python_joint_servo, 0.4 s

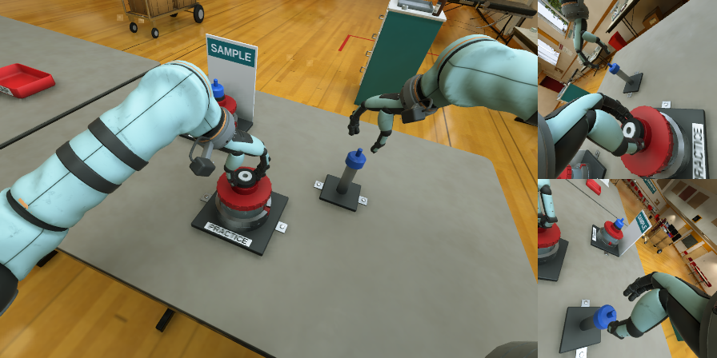R joints 113 113 -94 116 107 -62 43, 503 -407 970, 0 0 -100, 100 8 0, 48, tips 13 10 104, 18 70 105, 4 70 105. L joints 89 10 -42 75 97 -94 15, 517 -163 918, 4 0 -100, -11 99 0, 35, tips 13 -16 104, 18 -62 105, 4 -64 105. Torso joints 147. Base. Head -24 32. Camera 209 -39 1258, 61 -34 -71, -39 -91 10
right.servo_j([1.965, 1.968, -1.643, 2.027, 1.873, -1.076, 0.746])
right.gripper.move(0.048)
right.move_thumb(0.013, 0.010, 0.104)
right.move_index(0.018, 0.070, 0.105)
right.move_middle(0.004, 0.070, 0.105)
left.servo_j([1.556, 0.182, -0.729, 1.316, 1.692, -1.638, 0.256])
left.gripper.move(0.035)
left.move_thumb(0.013, -0.016, 0.104)
left.move_index(0.018, -0.062, 0.105)
left.move_middle(0.004, -0.064, 0.105)
torso.move(0.147)
base.move(0.000, 0.000, 0.000)
head.move(-0.417, 0.559)

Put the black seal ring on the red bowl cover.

right.servo_j([1.919, 1.967, -1.671, 2.040, 1.820, -0.989, 0.714])
right.move_thumb(0.013, 0.009, 0.104)
left.servo_j([1.557, 0.180, -0.730, 1.312, 1.692, -1.639, 0.255])
left.gripper.move(0.036)
left.move_thumb(0.013, -0.014, 0.104)
left.move_index(0.018, -0.063, 0.105)
left.move_middle(0.003, -0.065, 0.105)
head.move(-0.416, 0.558)
